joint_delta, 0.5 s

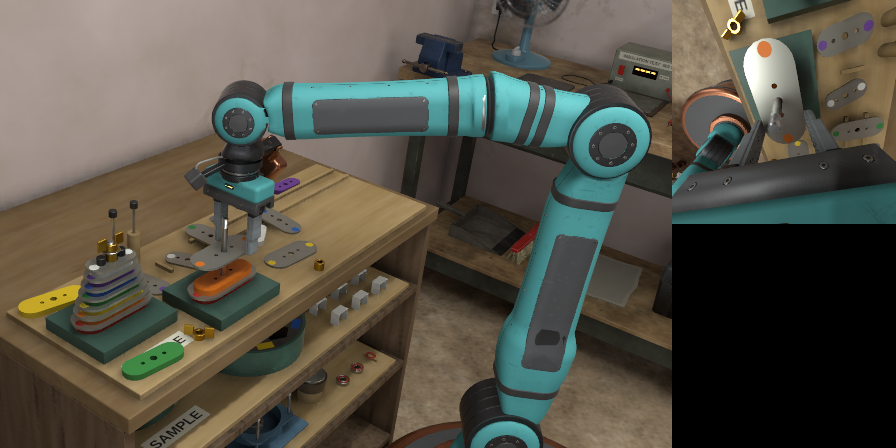R joints -38 -8 107 0 81 122, 463 314 113, 0 0 -100, 99 11 0, 55. Camera -362 1136 772, 53 -71 -47, -76 -64 10

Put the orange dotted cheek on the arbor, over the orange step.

R500504540500456500510
